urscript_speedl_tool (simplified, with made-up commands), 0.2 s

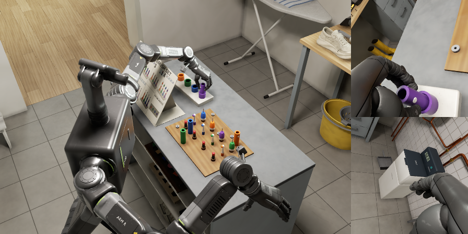R 249 1009 659, 0 100 0, 99 0 -11, 96, tips 15 -12 123, 21 106 124, 4 106 125, -13 107 122, -28 104 102. L 116 1305 1643, 1 100 0, -96 1 27, 20, tips 14 -29 124, 24 -64 125, 6 -63 125, -10 -43 56, -22 -42 51. Base. Camera 1398, -2 68 73, 100 3 0

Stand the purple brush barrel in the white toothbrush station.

right: speedl(in_tool([0.000, 0.000, 0.000, 0.00, 0.00, 0.00]), a=5)
right: rq_move(0)
right: set_thumb([0.000, 0.000, 0.000])
right: set_index([0.000, 0.000, 0.000])
right: set_middle([0.000, 0.000, 0.000])
right: set_ring([0.000, 0.000, 0.000])
right: set_little([0.000, 0.000, 0.000])
left: speedl(in_tool([0.000, 0.000, 0.017, 0.00, 0.00, 0.00]), a=5)
left: rq_move(243)
left: set_thumb([0.000, 0.000, 0.000])
left: set_index([0.000, 0.000, 0.000])
left: set_middle([0.000, 0.000, 0.000])
left: set_ring([0.000, 0.000, 0.000])
left: set_little([0.000, 0.000, 0.000])
set_base([0.000, 0.000, 0.00])
